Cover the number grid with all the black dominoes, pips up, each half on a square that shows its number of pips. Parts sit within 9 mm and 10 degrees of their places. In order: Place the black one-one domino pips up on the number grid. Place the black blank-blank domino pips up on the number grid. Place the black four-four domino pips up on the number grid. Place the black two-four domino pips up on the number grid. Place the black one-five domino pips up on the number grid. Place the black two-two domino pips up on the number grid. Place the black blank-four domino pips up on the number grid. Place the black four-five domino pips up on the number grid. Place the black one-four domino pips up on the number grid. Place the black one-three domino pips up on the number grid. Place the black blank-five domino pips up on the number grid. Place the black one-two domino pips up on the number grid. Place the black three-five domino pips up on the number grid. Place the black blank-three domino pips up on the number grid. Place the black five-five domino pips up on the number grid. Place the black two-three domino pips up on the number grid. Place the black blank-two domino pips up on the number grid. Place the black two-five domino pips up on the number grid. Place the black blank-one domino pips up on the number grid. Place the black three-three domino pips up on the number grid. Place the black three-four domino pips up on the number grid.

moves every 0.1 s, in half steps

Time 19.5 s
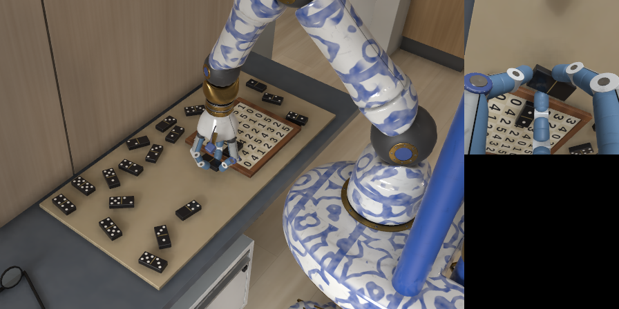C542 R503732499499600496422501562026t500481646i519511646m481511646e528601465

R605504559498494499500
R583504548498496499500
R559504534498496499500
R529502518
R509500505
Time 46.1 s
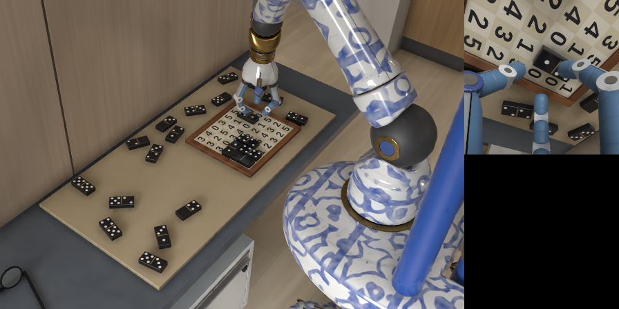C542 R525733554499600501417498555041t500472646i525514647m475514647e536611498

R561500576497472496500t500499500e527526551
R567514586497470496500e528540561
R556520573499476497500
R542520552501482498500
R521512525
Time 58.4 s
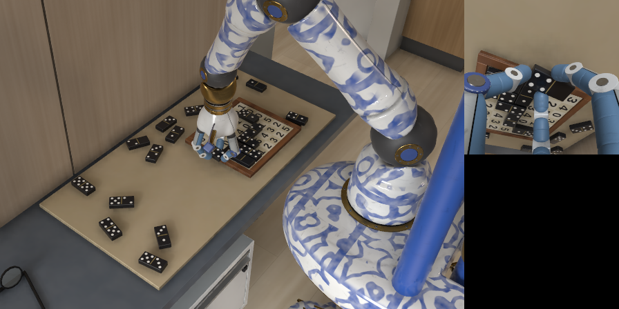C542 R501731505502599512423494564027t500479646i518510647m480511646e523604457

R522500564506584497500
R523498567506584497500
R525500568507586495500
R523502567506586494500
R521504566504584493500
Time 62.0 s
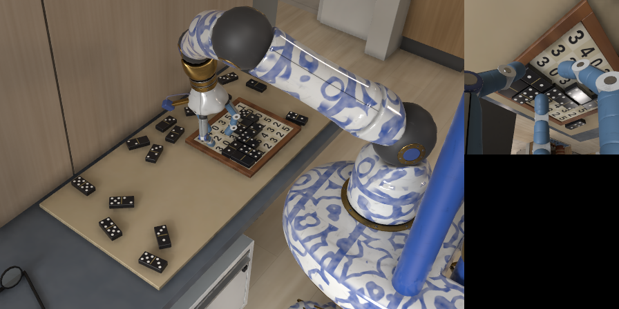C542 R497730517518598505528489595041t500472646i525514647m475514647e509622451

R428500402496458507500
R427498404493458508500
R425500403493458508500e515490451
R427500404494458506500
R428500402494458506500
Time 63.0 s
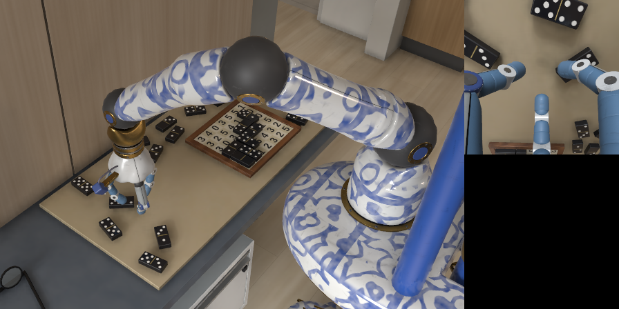C542 R457733465503600504451498587041t500472646i525514647m475514647e512622429

R447524430494468503500
R460518451495478502500
R479510475496490503500
hold
hold
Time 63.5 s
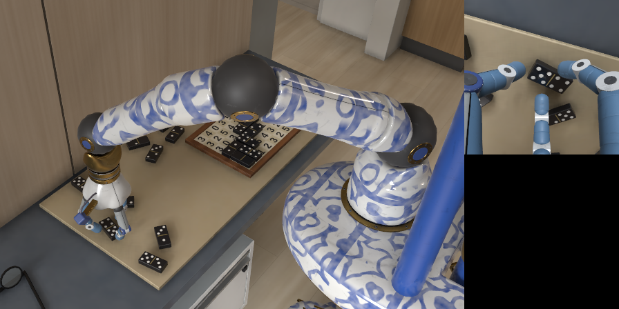C542 R449738453501600500437500578041t500472646i525514647m475514647e509627428

hold
R502510501
R502518501
R502518501
R500512500
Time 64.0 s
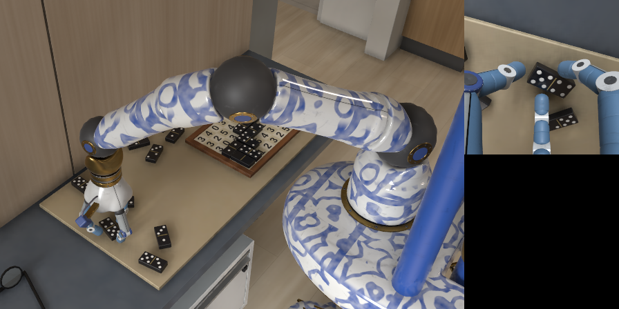C542 R449740453500600500437500578041t500472646i525514647m475514647e508629428

R500506500
hold
hold
Rt500502501i496498500m503498500
Rt500504501i494497500m505497500
Rt500504500
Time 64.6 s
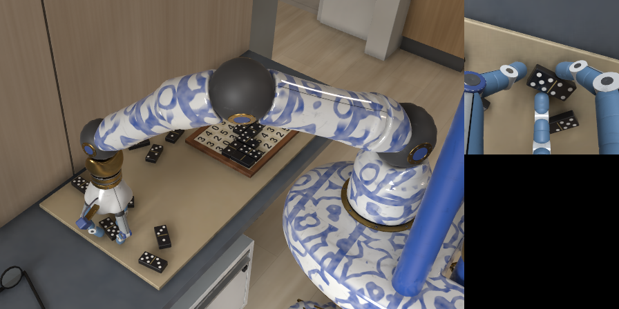C542 R449741453500600500437500578035t500474647i521512647m478513647e508629428

Rt500506500i495497500m505497500
Rt500503499i497498498m502498499
Rt500505498i493496496m506497497
Rm506497497
Rt500504498i493496497m507497497
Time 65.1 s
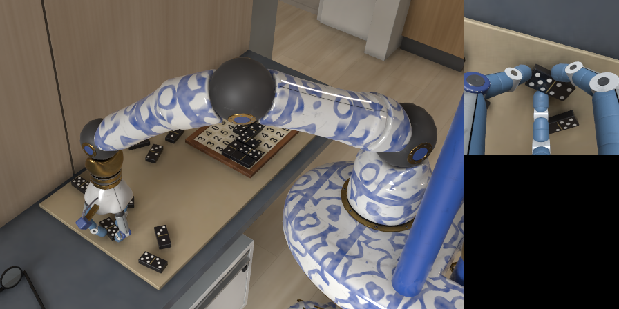C542 R449741453500600500437500578027t500479646i518510646m480510646e508629428

Rt500503499i493497498m507497498
hold
R502496501
R503476504
R507454508498502499500
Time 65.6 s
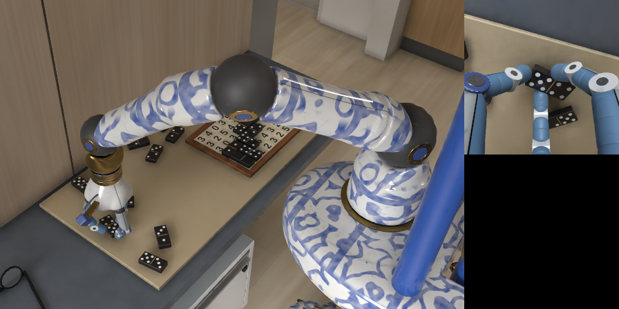C542 R449738454500600500437500578027t500479646i518510646m480510646e509628428

R529452527497514501500
R552462551496526503500e525450516
R573476571494534503500e526450528
R585490583492540502500
R590498590494544503500
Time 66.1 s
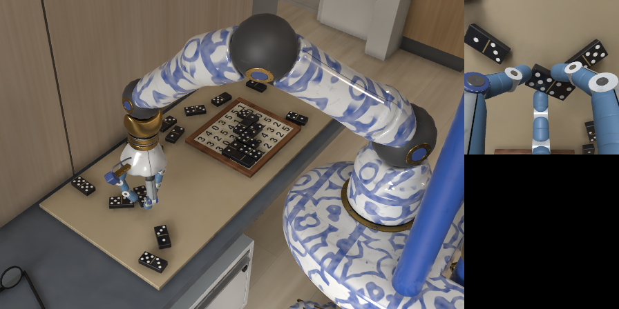C542 R466731470497600495462503592027t500479646i518509646m480510646e515615435

R592500591494544503500
R592500591495544504500
R592498591495544504500e519472558
R591498588495542504500e519478558
R591500588497542505500e520482563
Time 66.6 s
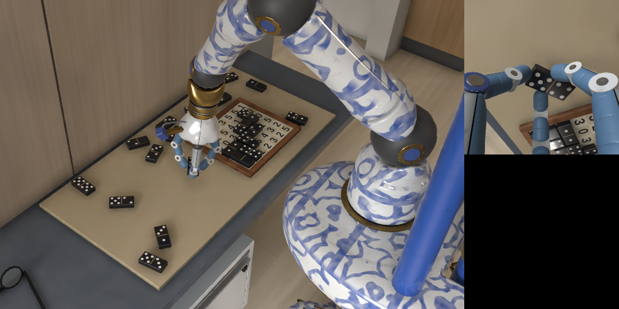C542 R491731494489599493501507600027t500479646i518509646m480510646e521606452

R591502588497544505500e521484566
R591500588497544505500e522488569
R593502589499544506500e524494570
R593502589499544506500e522500569
R591504588501542507500e521504571
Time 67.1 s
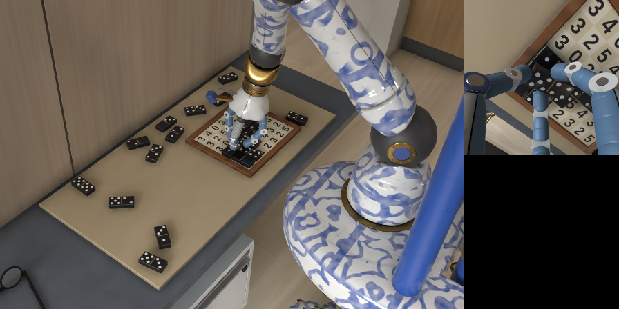C542 R515731518480598497541511591027t500479646i518509646m480510646e528603471

R585504583501540507500e521508566
R568504564502532505500e515510552
R548502546501524503500
R523500524
hold
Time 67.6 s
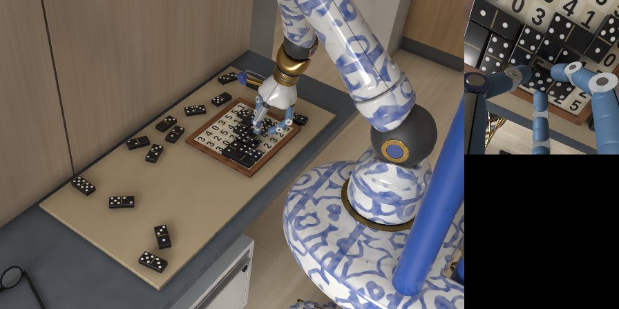C542 R528732531476597502559513580027t500479646i518509646m480510646e531605483

hold
hold
Ri492498497
R500502500
R498510499495500497500
R497518501489498494500
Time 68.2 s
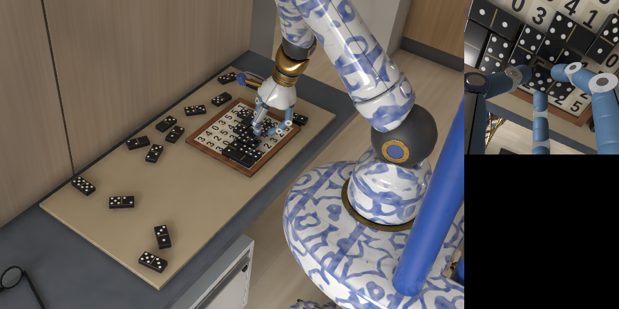C542 R528733531478598500559513580027t500479646i518510646m480510647e531606484

R497520501491498495500
R497516501
R498510499
R498506499
R498502499
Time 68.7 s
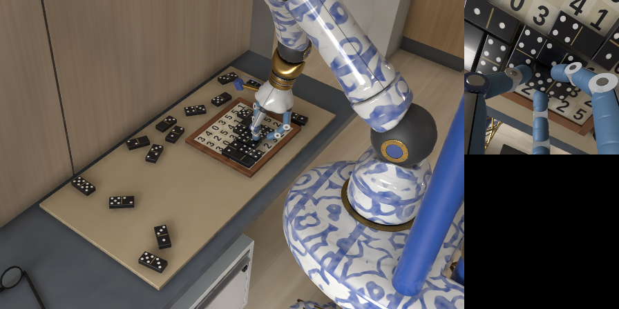C542 R527737531480598497558515580027t500479646i518510646m480510647e528610486

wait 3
R500500500t500501500i496499499m504499499
R500502500t500499500i499500500m501500500
Ri501501500m499500500
Rt500498500i502501500m499501500
Rt500498500i502502500m498501500
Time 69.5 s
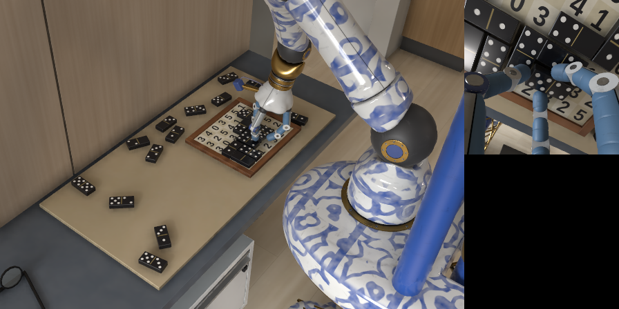C542 R527737531479598497558515580029t500478646i519510646m478510647e528610486

R500498500t500497500i503502500m498502499
R500488500t500496500i507505500m496503499
R502478501t500496500i506504500
R500476500i504503500m498502500
R498480499t500498500
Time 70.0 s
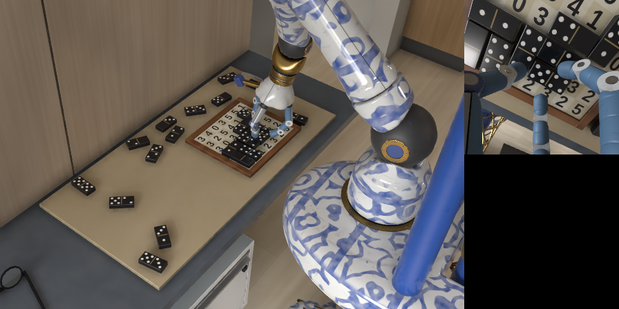C542 R527733531479598497558515580041t500473646i525514646m475513646e529608484

R500490500m500501500
hold
hold
hold
R502486501t500493500i505503500m495504500
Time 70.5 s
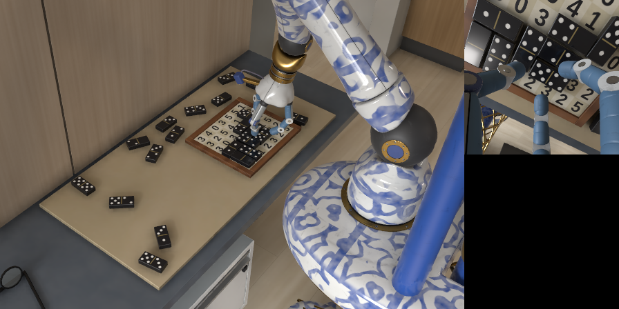C542 R527732531480598497558515580042t500471646i525515646m475514646e530607483

R508476507499498497500t500487500i510506500m490506500
R530476525499494493500t500485500i513507500m487507500
R552486547498490487500
R572508564497484485500
R581526573496482482500i502501500e490554565
